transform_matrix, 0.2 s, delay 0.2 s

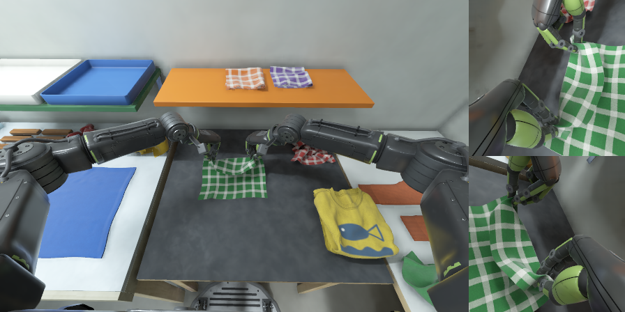R 555 -67 88, 0 0 -100, 71 71 0, 0, tips 16 41 123, 23 54 125, 6 51 124, -10 43 56, -22 42 51. L 553 94 89, -1 1 -100, -71 70 1, 0, tips 15 -35 126, 23 -47 125, 8 -48 126, -10 -42 56, -22 -42 51. Base. Camera 103 2 609, 66 1 -75, 2 -100 0
right matrix: -0.706 0.709 0.000 0.555 0.709 0.706 0.001 -0.067 0.001 0.001 -1.000 0.088; gripper: 0.000; thumb: 0.016 0.041 0.123; index: 0.023 0.054 0.125; middle: 0.006 0.051 0.124; ring: -0.010 0.043 0.056; little: -0.022 0.042 0.051
left matrix: -0.703 -0.711 -0.006 0.553 -0.711 0.703 0.010 0.094 -0.003 0.012 -1.000 0.089; gripper: 0.000; thumb: 0.015 -0.035 0.126; index: 0.023 -0.047 0.125; middle: 0.008 -0.048 0.126; ring: -0.010 -0.042 0.056; little: -0.022 -0.042 0.051
base: 0.000 0.000 0.000

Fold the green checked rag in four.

right matrix: -0.699 0.715 -0.001 0.553 0.715 0.699 0.001 -0.067 0.002 0.000 -1.000 0.088; thumb: 0.017 0.055 0.118; index: 0.021 0.045 0.122; middle: 0.005 0.045 0.121; little: -0.022 0.042 0.052
left matrix: -0.703 -0.711 -0.004 0.551 -0.711 0.703 0.011 0.094 -0.005 0.011 -1.000 0.089; thumb: 0.017 -0.061 0.116; index: 0.020 -0.038 0.120; middle: 0.005 -0.038 0.120; ring: -0.011 -0.043 0.056; little: -0.021 -0.042 0.051
